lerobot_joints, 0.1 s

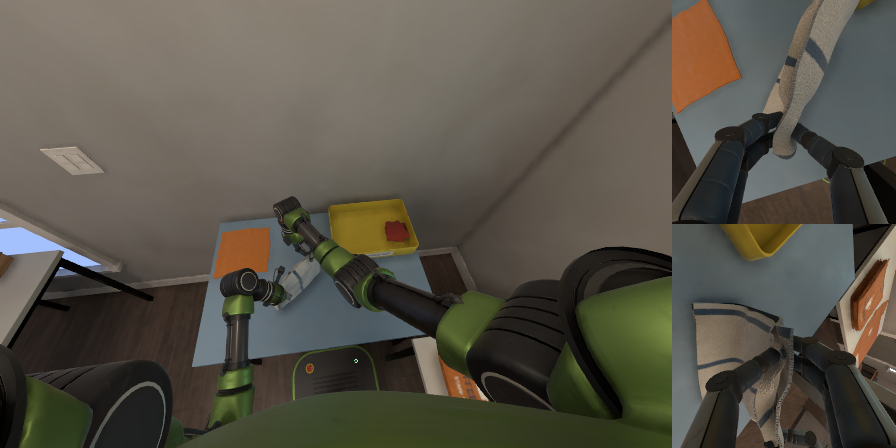R joints -32 34 53 7 -89 160, 503 38 968, -46 -43 -78, -42 -67 62, 3, tips 0 -11 145, 12 10 148, -12 9 148. L joints -1 -19 121 34 -102 60, 381 160 969, 35 1 -94, -49 -85 -19, 3, tips 0 14 146, 12 -7 147, -12 -6 148. Torso joints 785. Base. Head -8 56. Camera 104 -8 1779, 55 -8 -83, -14 -99 0
{"right_j1.pos": -31.9, "right_j2.pos": 34.2, "right_j3.pos": 53.4, "right_j4.pos": 7.4, "right_j5.pos": -88.6, "right_j6.pos": 159.6, "right_grip.pos": 3, "right_thumb_x.pos": 0.0, "right_thumb_y.pos": -11.2, "right_thumb_z.pos": 145.2, "right_index_x.pos": 11.5, "right_index_y.pos": 10.0, "right_index_z.pos": 148.1, "right_middle_x.pos": -11.5, "right_middle_y.pos": 8.7, "right_middle_z.pos": 147.8, "left_j1.pos": -0.7, "left_j2.pos": -19.0, "left_j3.pos": 120.6, "left_j4.pos": 33.6, "left_j5.pos": -102.2, "left_j6.pos": 59.9, "left_grip.pos": 2, "left_thumb_x.pos": 0.0, "left_thumb_y.pos": 13.5, "left_thumb_z.pos": 145.9, "left_index_x.pos": 11.5, "left_index_y.pos": -6.8, "left_index_z.pos": 147.3, "left_middle_x.pos": -11.5, "left_middle_y.pos": -6.1, "left_middle_z.pos": 148.0, "t1.pos": 785.4, "forward.pos": 0.0, "left.pos": 0.0, "turn_left.pos": 0.0, "pan.pos": -7.9, "tilt.pos": 56.0}

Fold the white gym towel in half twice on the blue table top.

{"right_j1.pos": -31.2, "right_j2.pos": 27.9, "right_j3.pos": 56.9, "right_j4.pos": 7.2, "right_j5.pos": -86.7, "right_j6.pos": 158.7, "right_grip.pos": 0, "right_thumb_x.pos": 0.0, "right_thumb_y.pos": 3.0, "right_thumb_z.pos": 139.2, "right_index_x.pos": 11.5, "right_index_y.pos": -4.2, "right_index_z.pos": 141.9, "right_middle_x.pos": -11.5, "right_middle_y.pos": -4.6, "right_middle_z.pos": 141.8, "left_j1.pos": -6.5, "left_j2.pos": -19.3, "left_j3.pos": 114.8, "left_j4.pos": 34.3, "left_j5.pos": -99.4, "left_j6.pos": 65.2, "left_grip.pos": 0, "left_thumb_x.pos": 0.0, "left_thumb_y.pos": -1.4, "left_thumb_z.pos": 139.7, "left_index_x.pos": 11.5, "left_index_y.pos": 5.4, "left_index_z.pos": 141.8, "left_middle_x.pos": -11.5, "left_middle_y.pos": 7.3, "left_middle_z.pos": 141.9, "t1.pos": 785.5, "forward.pos": 0.1, "left.pos": -0.1, "turn_left.pos": 0.0, "pan.pos": -8.0, "tilt.pos": 56.0}
